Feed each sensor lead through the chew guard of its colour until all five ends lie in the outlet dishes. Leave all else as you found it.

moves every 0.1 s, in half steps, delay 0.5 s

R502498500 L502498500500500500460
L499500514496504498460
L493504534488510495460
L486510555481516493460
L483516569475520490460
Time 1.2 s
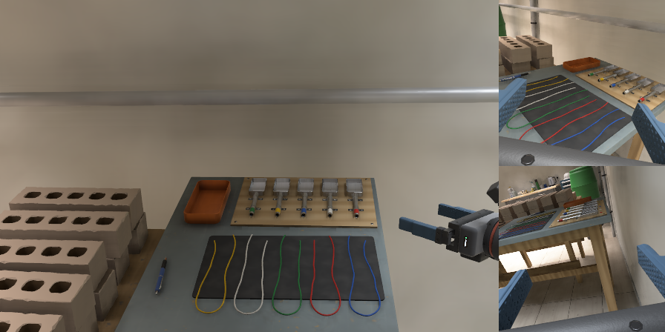C523 R710655621400507502502503600110e858648536 L571632497433507574574515566110e725630413

L482518579473522490500
L482520581471522488500
L484518583471524488500
L482516585469526488500
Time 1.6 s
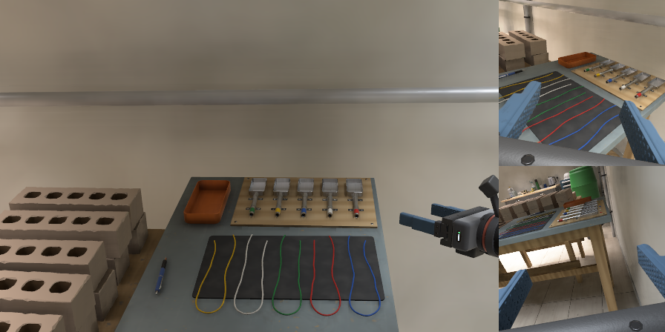C523 R710655620400507502502502600110e858648536 L569633504438515577578517560064e715625405

L482518583469524488500
L482518583471524488500
L484518579471524488500
R502498500 L482518581469524488500
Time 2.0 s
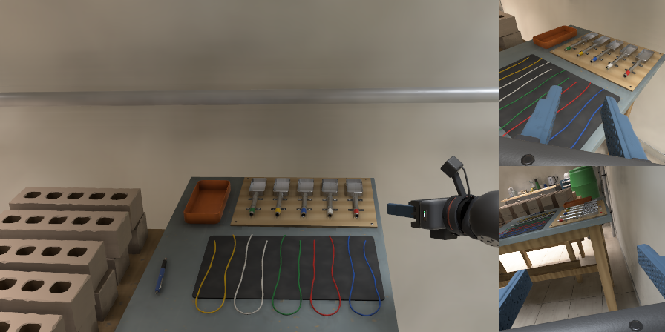C523 R709655620400507502502502600110e858648536 L565638520453535581588521542042e685612394

L482518579471524488500e354452547
L482518581471524488500
L484516577471524488500
L487514571473522488500
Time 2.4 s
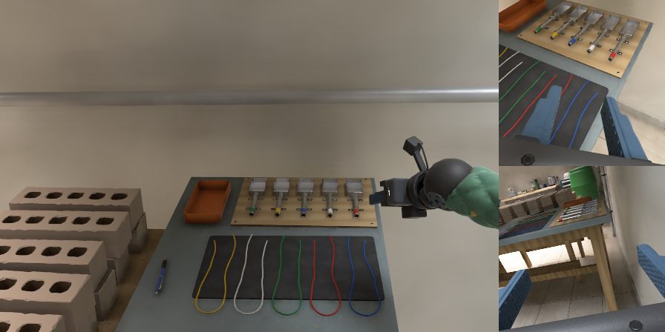C523 R709655621400507502502503600110e858648536 L560643538471555578596520521042e657606399

L489512563477520490500e392452572
L490510555479518492500e405452569
L490508549481516493500e425468569
L490508547483514493500
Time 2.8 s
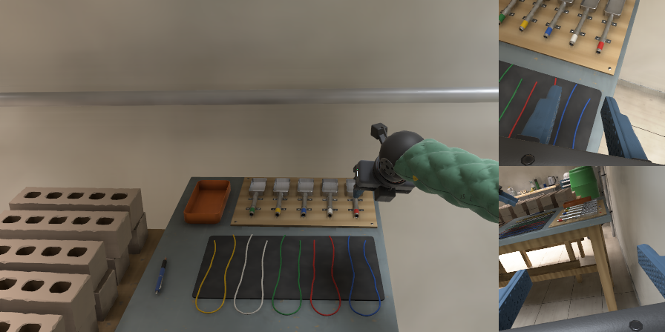C523 R709655621400507502502503600110e858648536 L557647553487571569599515503042e635599407

L491508545483514493500
L493506540484512495500
L496502524490508497500
L501498510
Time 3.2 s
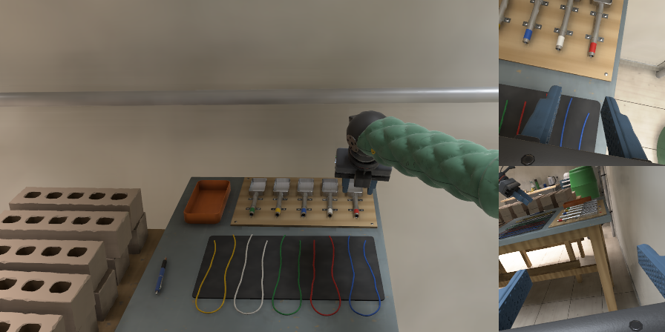C523 R709655621400507502502503600110e858648536 L553651567503583556599506486042e608588425

hold
hold
hold
hold
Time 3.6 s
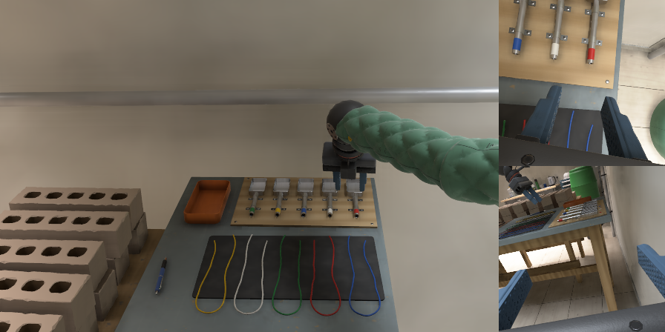C523 R709655621400507502502503600110e858647535 L551653575511588546597500478042e602590438

L502496500
L504494498
hold
hold
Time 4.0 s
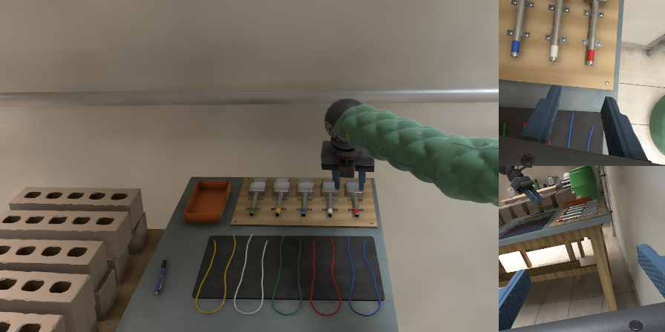C523 R709655621400507502502502600110e858647535 L551653575511588546597500477042e601590438

hold
L501514488494496502475
L498536474486494503500
L497558462480494504500
L495570456474492504500
